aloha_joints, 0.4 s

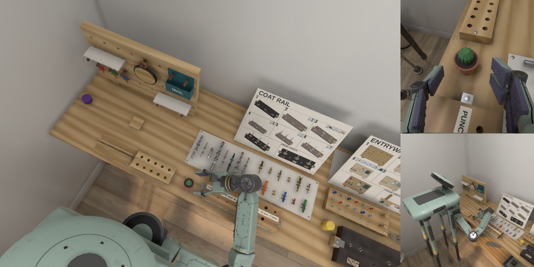R joints 98 68 -80 122 -54 100 -72, 496 -75 69, -21 73 -65, 96 27 0, 72. Torso joints 608. Base. Camera 278 -110 1100, 39 11 -92, 43 -90 7
[1.713, 1.185, -1.399, 2.131, -0.941, 1.743, -1.265, 0.60, 0.608, 0.000, 0.000, 0.000]

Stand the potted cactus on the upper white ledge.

[1.741, 1.131, -1.482, 2.210, -1.020, 1.691, -1.242, 0.60, 0.608, 0.000, 0.000, 0.000]
